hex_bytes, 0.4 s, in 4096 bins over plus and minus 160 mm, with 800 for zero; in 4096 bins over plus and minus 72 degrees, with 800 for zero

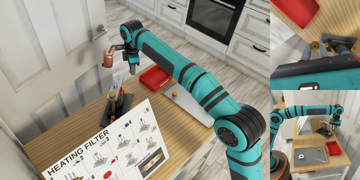R -13 751 793, 0 100 -1, 19 -1 -98, 27. Camera 893, 0 75 66, 100 0 0

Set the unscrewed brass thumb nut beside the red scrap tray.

8317D3C0A7F880686DFFE
